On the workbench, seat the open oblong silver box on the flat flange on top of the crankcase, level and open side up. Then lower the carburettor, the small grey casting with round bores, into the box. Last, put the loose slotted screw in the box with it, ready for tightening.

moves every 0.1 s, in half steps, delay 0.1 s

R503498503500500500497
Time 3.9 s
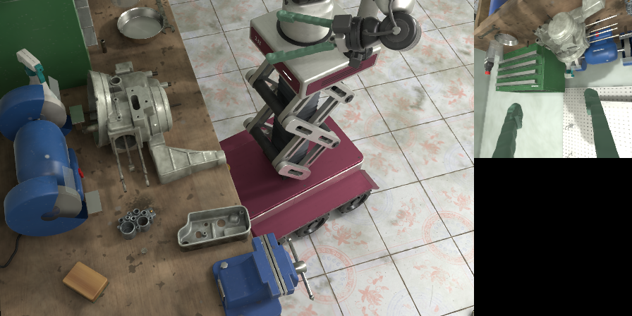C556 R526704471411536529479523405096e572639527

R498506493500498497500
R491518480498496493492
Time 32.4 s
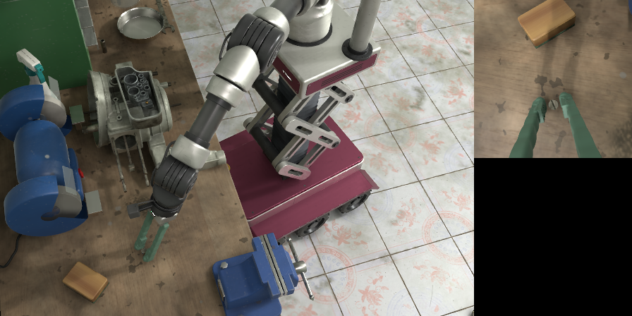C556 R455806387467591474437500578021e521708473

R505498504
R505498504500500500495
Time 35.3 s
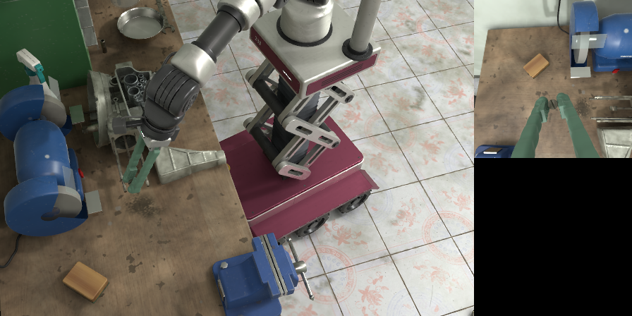C556 R453744402463591479452500588012e529674487

R495466594502508501500
R492478600502510501500
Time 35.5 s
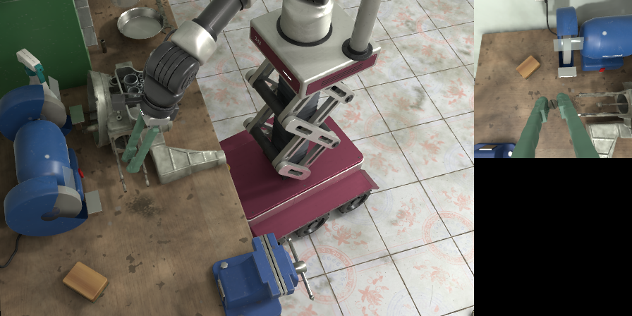C556 R452740411462590480455501589012e531665494

R492488600501510498500
R494496601501510498500
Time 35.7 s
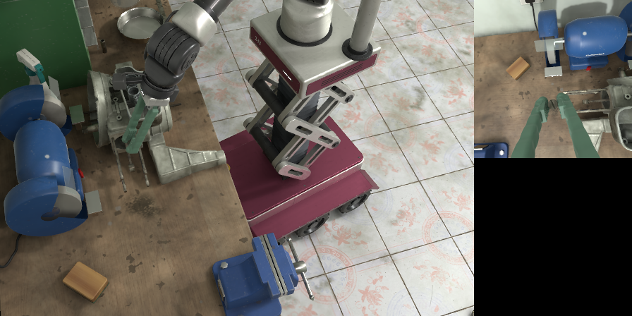C556 R451738422461590481458501591012e533658501

R495504603503510500500
R495514600502510501500
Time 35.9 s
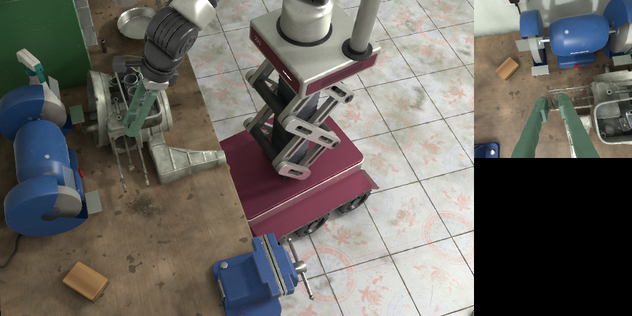C556 R450738433461590483461501592012e535653507

R495524597502510501500
R494538589501508498500
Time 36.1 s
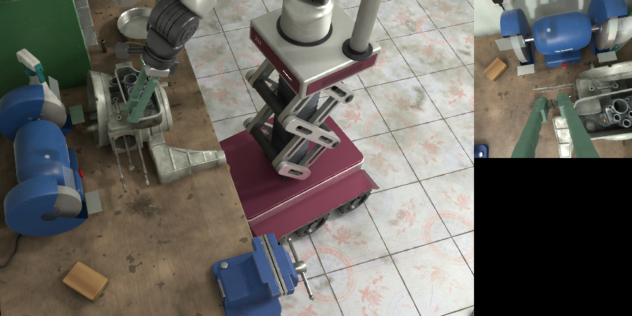C556 R449740444460590484465501594012e537649513

R495550579501508498500
R498556556
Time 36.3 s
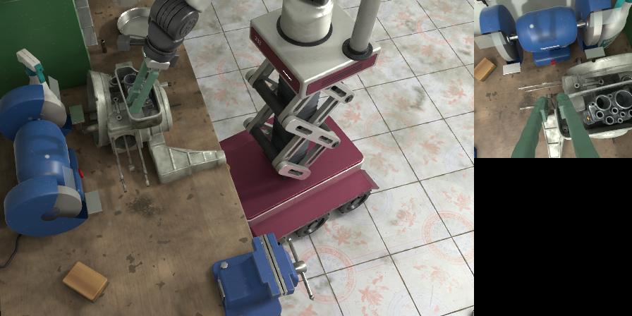C556 R448745453460591486468501595012e537646517

R502550533
R503536515
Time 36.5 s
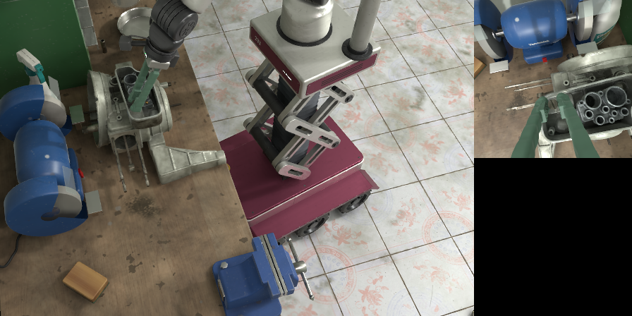C556 R447752458460591486469500595012e536646518

R504524508
R505510504
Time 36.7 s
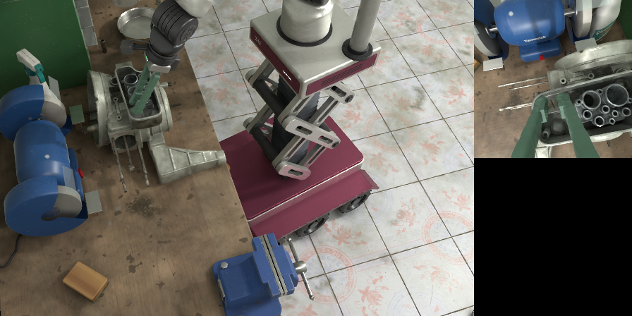C556 R447755460460591487469500595012e535647517

hold
hold
